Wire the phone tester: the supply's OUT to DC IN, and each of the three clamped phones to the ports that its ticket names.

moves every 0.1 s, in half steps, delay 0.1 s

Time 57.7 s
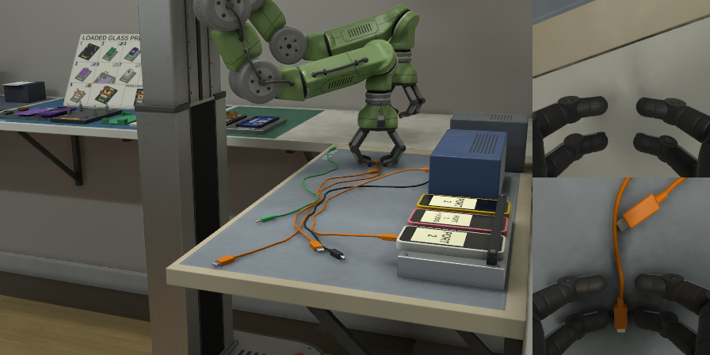C515 R562595643500600501400500506022t518481630i518519630m482519630r482481630e490538617 L587576705500600500426500567023t518520631i518481631m482480631r482519631e511526701

hold
hold
Rt500505500i500495500m500495500r500505500
hold
hold
Rt500503500i500495500m500495500r500505500
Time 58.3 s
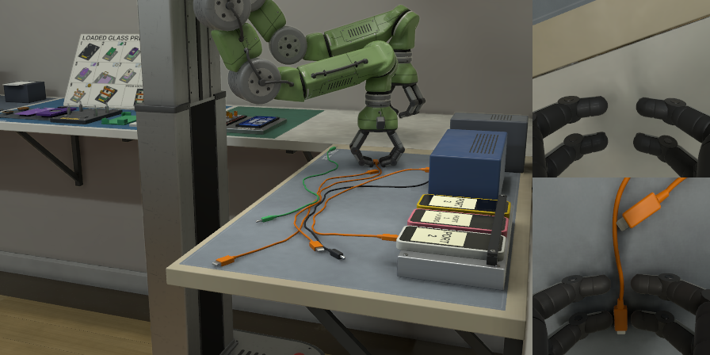C515 R562595644500600501400500505013t518486630i518514630m482514630r482485630e490538617 L587576705500600500426500567023t518520631i518481631m482480631r482519631e511526701

Rm500495500r500505500
Rt500503500i500496500
Rt500503500i500496500m500501500r500499500
Rt500504501i500496501r500499500
Rt500504501i500496501
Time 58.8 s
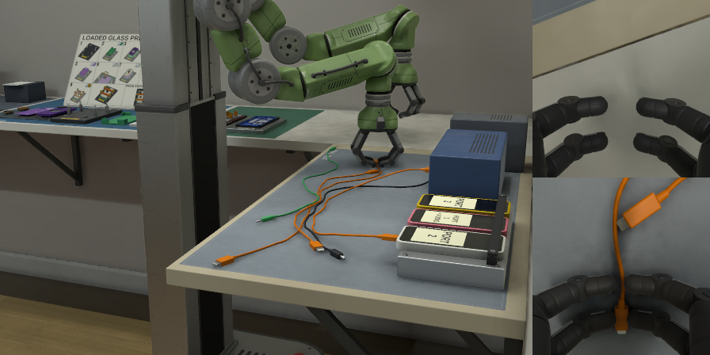C515 R562595644500600501400500505004t518490630i518509630m482513630r482487631e490538617 L587576705500600500426500567023t518520631i518481631m482480631r482519631e511526701

Rt500504500i500495500
Rt500504500i500495500
Rt500504500i500495500
Ri500497500
Rt500503497i500494496m500494497r500506497
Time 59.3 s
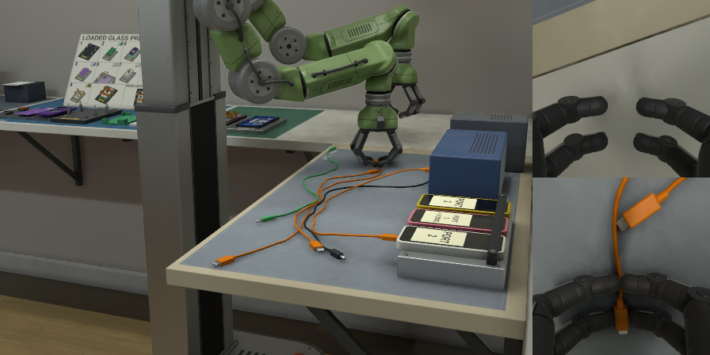C515 R562594643500600500400500505000t518493632i518507632m482514631r482486631e490538617 L587576705500600500426500567023t518520631i518481631m482480631r482519631e511526701

R497504499t500509493i500485490m500486492r500515492
Rt500514489i500478483m500479486r500522486
R497492499t500515489i500477482m500479486r500522485
R497474499m500479486
R498452489500504500500
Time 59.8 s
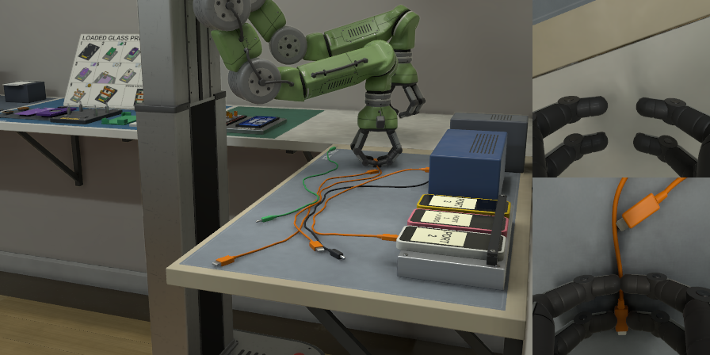C515 R562593644500600501400500505000t518493631i518507631m482512629r482488630e490538617 L587576705500600500426500567023t518520631i518481631m482480631r482519631e511526701

R492438471500512500500
R483446444500524500500
R476470415500538500500
R473490397498546501500
R471498391498548501500
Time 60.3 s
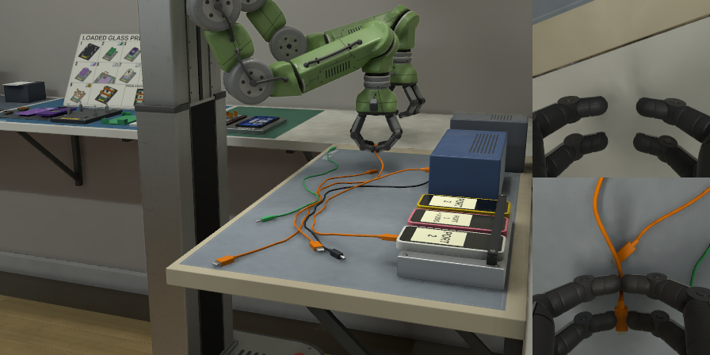C515 R558583628500600501404500529000t518493631i518507631m482512629r482488630e484538613 L587576705500600500426500567023t518520631i518481631m482480631r482519631e511526701

R471498391498550501500
R471498391498550501500
R471498391498550501500
R470500392498548501500
R470500392498548501500
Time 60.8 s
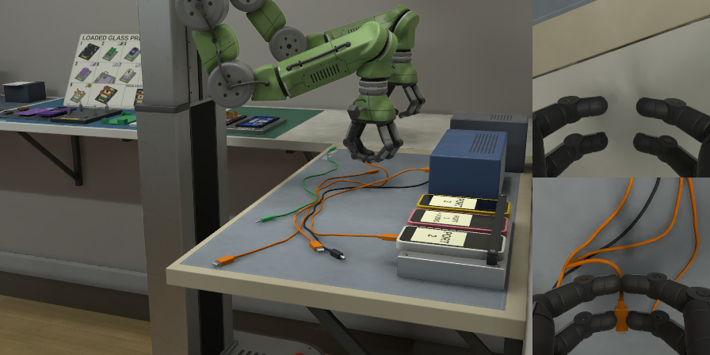C515 R551582600500600501426499567000t518493630i518507631m482512629r482488630e477539609 L587576705500600500426500567023t518520631i518481631m482480631r482519631e511526701

R471498391498548501500
R471498391498550501500
R471498391498550501500
R471498391497550499500
R471498391497548499500
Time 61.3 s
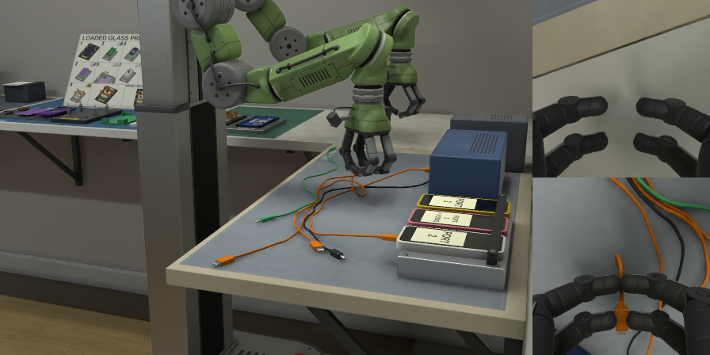C515 R544582572500600501461499592000t518493630i518507631m482512629r482488630e478539606 L587576705500600500426500567023t518520631i518481631m482480631r482519631e511526701

R471498391498548501500
R473498390498550501500
R471498391498550501500
R471498391498548501500
R471498391498548501500
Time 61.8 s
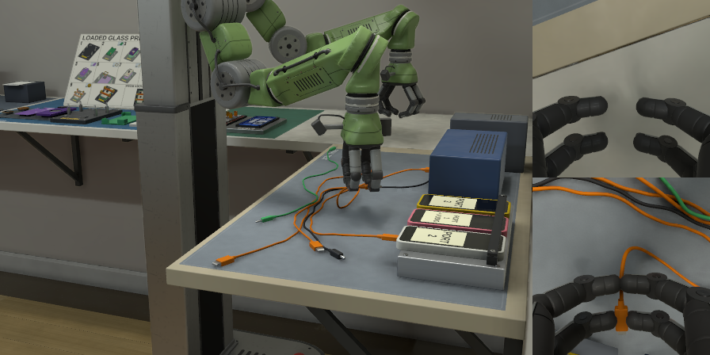C515 R538582544500600501503499600000t518493630i518507631m482512629r482488630e484537597 L587576705500600500426500567023t518520631i518481631m482480631r482519631e511526701

R474498392498548501500
R489504399498544501500
R515514412497534499500
R534520436497522499500
R542518462
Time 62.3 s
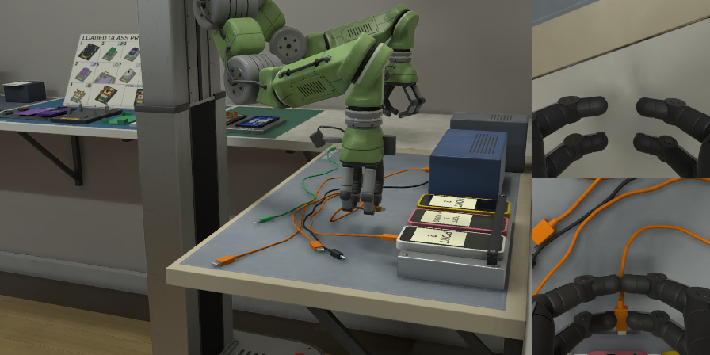C515 R538585520500600502536499593000t518493630i518507631m482512629r482488630e492532581 L587576705500600500426500567023t518520631i518481631m482480631r482519631e511526701

R535510483
hold
R504498502
hold
hold
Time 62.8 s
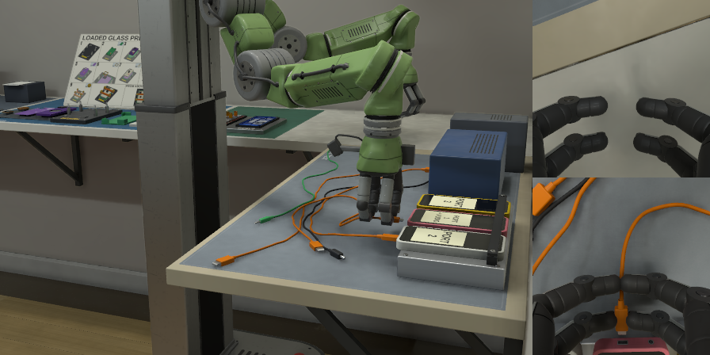C515 R542586518500600501537499593000t518493630i518507631m482512629r482488630e495531579 L587576705500600500426500567023t518520631i518481631m482480631r482519631e511526701

hold
hold
R499498503
hold
R499498503
hold
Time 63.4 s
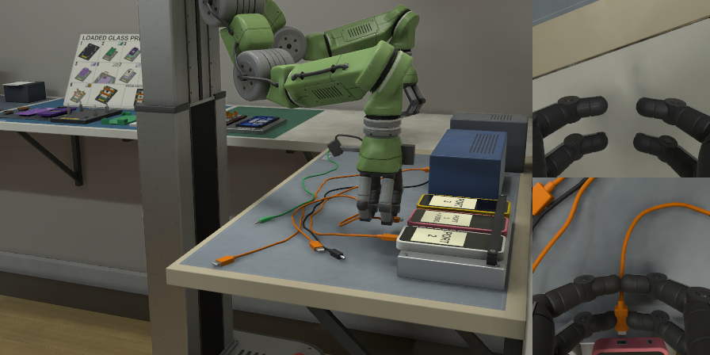C515 R543586518500600501537499593000t518494630i518507631m482512629r482488630e495531579 L587576705500600500426500567023t518520631i518481631m482480631r482519631e511526701

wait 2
R500496500
R502496499
R503494498
R504494499
R504496499
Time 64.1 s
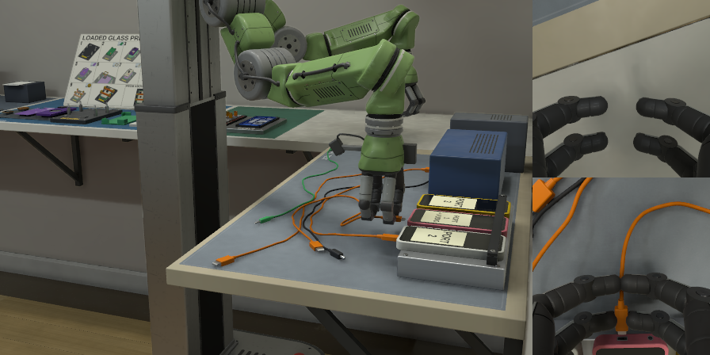C515 R543586518500600501537499593000t518494630i518507631m482512629r482488630e496530578 L587576705500600500426500567023t518520631i518481631m482480631r482519631e511526701

R506500498
R508504497
R509504499
R507500500500500500500
hold
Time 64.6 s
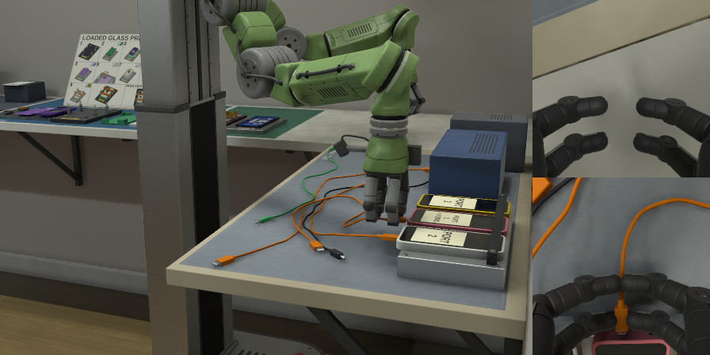C515 R545586517500600501537499593000t518494630i518507631m482512629r482488630e497529577 L587576705500600500426500567023t518520631i518481631m482480631r482519631e511526701

hold
hold
R511498498
R515496494
R522494493
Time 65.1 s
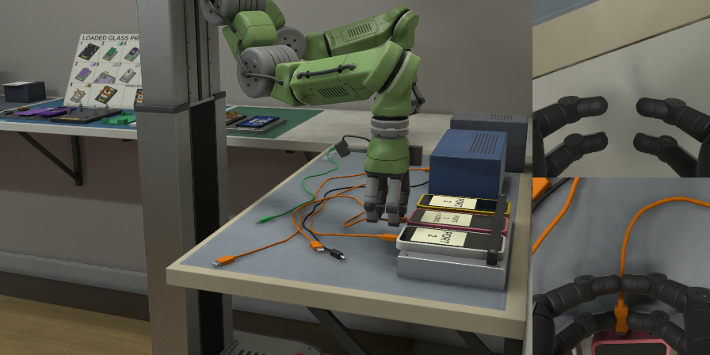C515 R546587517500600501538499593000t518494630i518507631m482512629r482488630e498529576 L587576705500600500426500567023t518520631i518481631m482480631r482519631e511526701

R523492491
R520494494
hold
R511496495
R506496498
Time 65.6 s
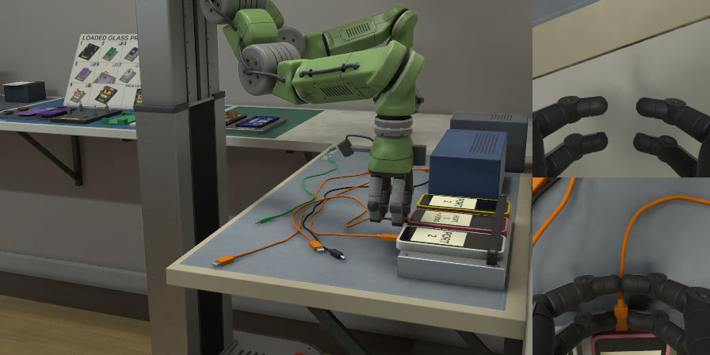C515 R546586516500600501538499593000t518494630i518507631m482512629r482488630e499528576 L586576705500600500426500567023t518520631i518481631m482480631r482519631e511526701

R500496500
R497496502
hold
hold
R499498503
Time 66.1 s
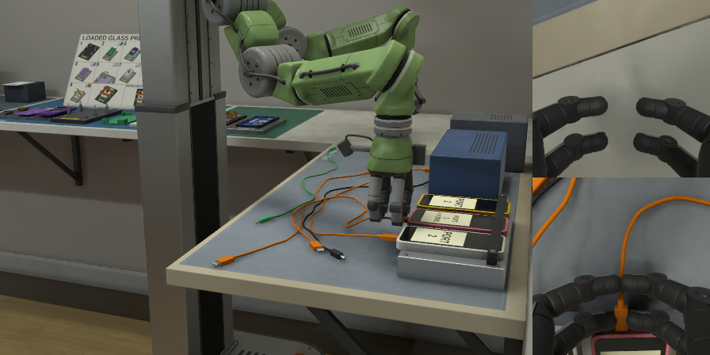C515 R546586516500600501537499593000t518494630i518507631m482511629r482488630e498529576 L587576705500600500426500567023t518520631i518481631m482480631r482519631e511526701

hold
L499500498500502500500t500503500i500497500m500497500r500503500
Rt500508493i500484488m500485491r500516490 L496502476500510500500t500508501i500491500m500491500r500509500
R501498502t500498498i500499496m500496498r500504497 L492502450500520500500t500513502i500486502m500486502r500514502
Rt500490500i500509499m500505501r500496500e503500498 L489502423500532500500t500514507i500483509m500483509r500517509e492494498
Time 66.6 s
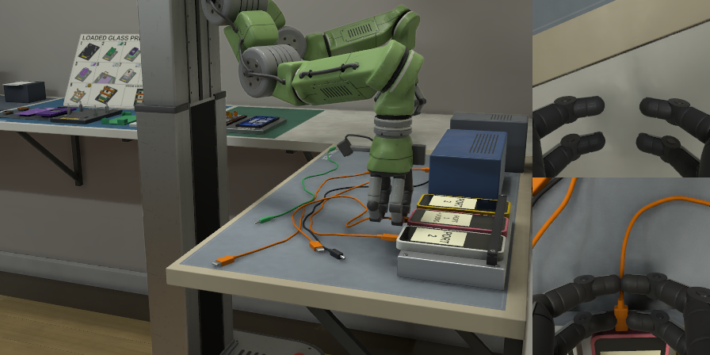C515 R546586516500600501537499593000t518493630i518507630m482511629r482488630e498529576 L587577700500600500431500572037t518527632i518474631m482474631r482526631e510526701

Rt500489501i500512500m500507501r500494501 L487504403500542500500t500517515i500483515m500483515r500518515
Rt500490502i500513502m500508502r500494501 L484506392500546500500t500516513i500481513m500481513r500519513
R498496501t500496501i500506501m500504501 L486506391498546501500t500513508
R493480505m500501500r500499500 L484506392497544499500
R484462509t500501500i500499500 L484504392497544499500
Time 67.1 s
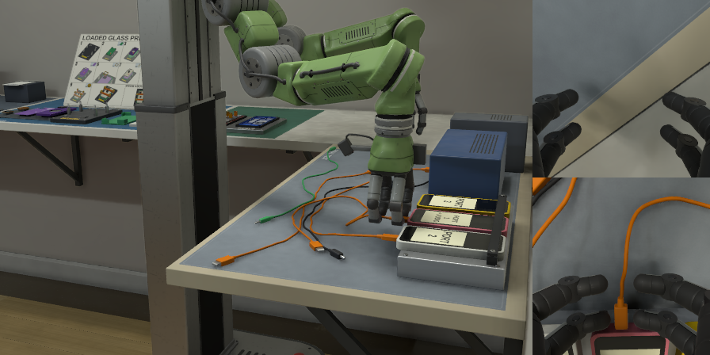C515 R546584517500600501537499593021t518482631i518519631m482518631r482482631e498529576 L583578670500600501466499594084t518549647i518449647m482449647r482551646e512526700

R458462517500502500500 L484504392498546501500t500502500
R429472527498506501500t500498500i500501500m500502500r500498500 L486504391498546501500
R412482524499526503500i500502500 L484504392497546499500
R408484514501546502500t500498500 L484504392497546499500
R418488500501562502500 L486504391497546499500
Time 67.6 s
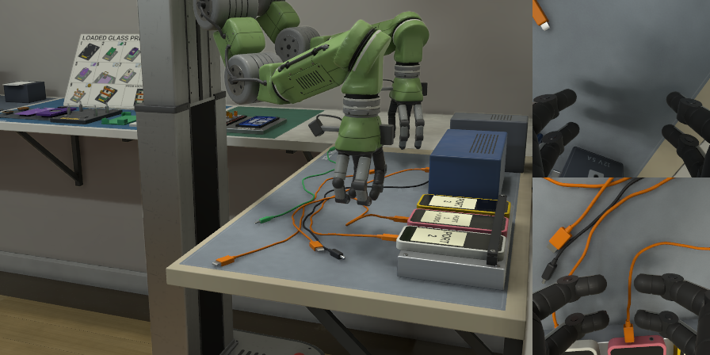C515 R530578521500600500552500585023t518480631i518519631m482520631r482480631e488534584 L579580645500600501503499600085t518551647i518449647m482449647r482551647e520526692

R431494491501568502500 L488504390498544501500
R439496489501572502500 L497506393498542501500
R443494488500570500500 L510508401497538499500
R453494491500556500500 L525508430496526501500
R465496495501538502500 L532508461497512499500
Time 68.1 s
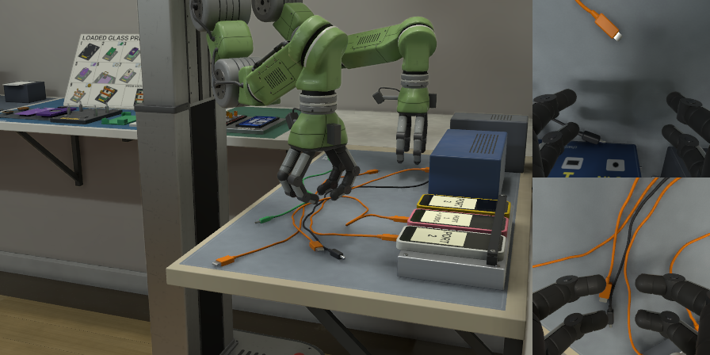C515 R514576518500600500591500542024t518480631i518520631m482520631r482480631e483535585 L580582619500600501536499593085t518551647i518449647m482449647r482551647e530523677

R481496501501520502500 L524504486
hold
hold
hold
hold
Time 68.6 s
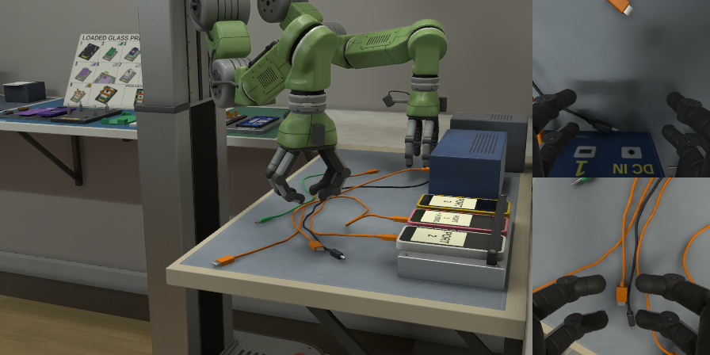C515 R512576518500600501594500534024t518480631i518520631m482520631r482480631e482535585 L583582617500600501537499593085t518551647i518449647m482449647r482551647e532523675

hold
hold
L501498504
hold
hold
hold
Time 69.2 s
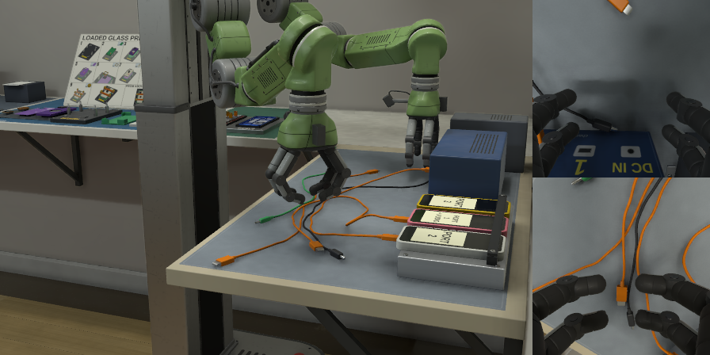C515 R512576518499600501594500534024t518480631i518520631m482520631r482480631e482535585 L583582617500600500537499593085t518551647i518449647m482449647r482551647e532523675

L507518493
L516534484498502501500
L514540485
L507536495
L491524516
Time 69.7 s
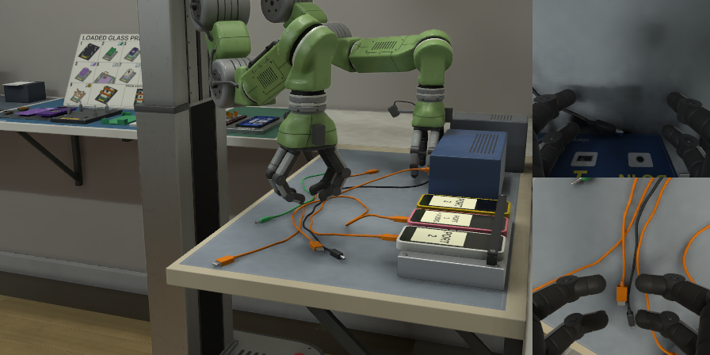C515 R512576517499600501594500534024t518480631i518520631m482520631r482480631e482535585 L586591614499600500538500592085t518551647i518449647m482449647r482551646e535523672

L480508531
L468504546
L465504551
Re502502499 L463504552r500501500e464506544
L463504552t500497500i500503500m500503500r500497500
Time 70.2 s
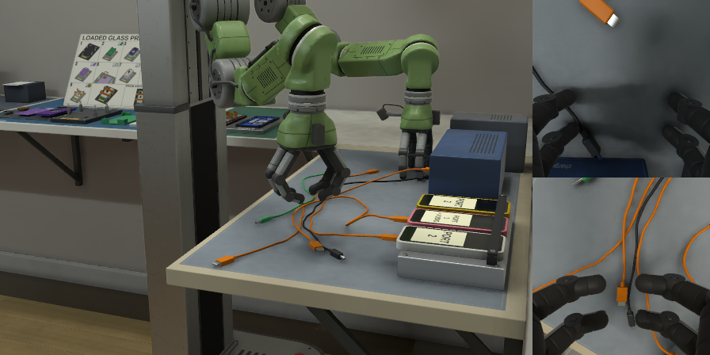C515 R512576518500600500594500534024t518480631i518520631m482520631r482480631e482535585 L578591625500600499538500592086t518551647i518449647m482449647r482551646e527526681

L460502552t500491497i500509498m500508498r500491497
L462496543t500488493i500512493m500512493r500487492
L474482515t500491493i500513490m500513490r500487488
L490468482t500493492i500513486m500513486r500487487
L499474457t500490489i500511490m500511490r500489491
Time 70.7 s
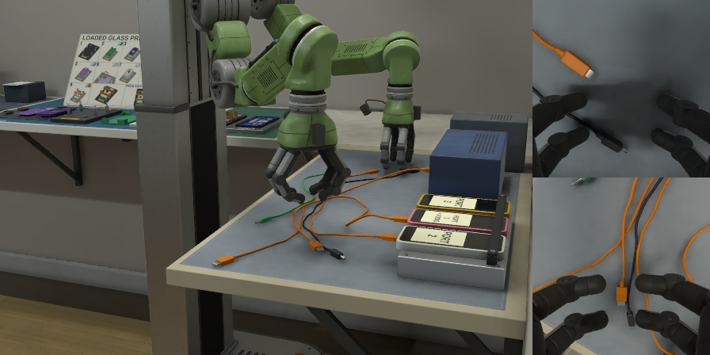C515 R512576518500600500594500534024t518480631i518520631m482520631r482480631e482535585 L572587629500600500538500592057t518538639i518465637m482465637r482534635e521527687

L503486447t500490492i500510494m500510494r500490496
L504494449i500510498m500510498r500491499
L504496456t500496498i500506499m500506499r500495499
L500498476t500497499i500505500m500506500r500495500
Lt500494499i500504500m500504500
